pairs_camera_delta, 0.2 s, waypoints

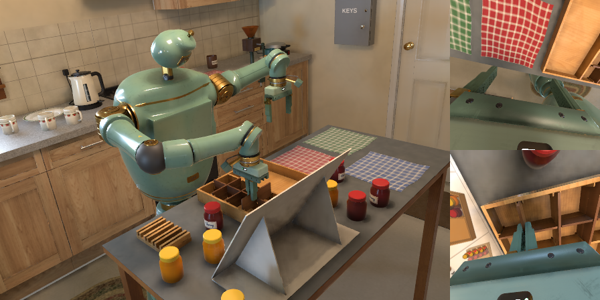R 88 147 1231, 9 91 41, -69 -24 69, 4. L 213 -139 1509, 9 91 40, -72 34 -61, 110. Base. Camera 716, -9 -91 -40

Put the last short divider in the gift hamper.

R: position x=+1 y=+9 z=+5 rotation rx=+0.0 ry=+0.0 rz=-0.1 grip=-4 | L: position x=+0 y=+0 z=-1 rotation rx=-0.1 ry=+0.0 rz=+0.0 | base forward=+0 left=+0 turn_left=+0.0
